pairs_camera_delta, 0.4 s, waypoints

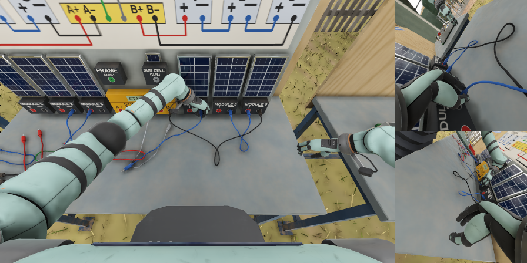R 407 84 603, 6 46 88, -91 -34 24, 27, tips 12 19 104, 18 59 105, 3 59 105. L 12 -75 731, 1 43 90, -100 -1 1, 5, tips 14 -34 103, 19 -50 106, 1 -53 106. Base. Head 0 54. Camera 632, 0 -58 -82

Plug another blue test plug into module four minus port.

R: position x=-1 y=-2 z=+2 rotation rx=-0.2 ry=+0.0 rz=+0.0 grip=-1 thumb thumb_x=+0 thumb_y=+0 thumb_z=+0 index index_x=+0 index_y=+0 index_z=+0 middle middle_x=+0 middle_y=+0 middle_z=+0 | L: position x=-6 y=-13 z=+8 rotation rx=+0.4 ry=-0.5 rz=-0.6 grip=-5 thumb thumb_x=+5 thumb_y=-33 thumb_z=-23 index index_x=-3 index_y=+26 index_z=-15 middle middle_x=+3 middle_y=+17 middle_z=-7 | base forward=+0 left=+0 turn_left=+0.0
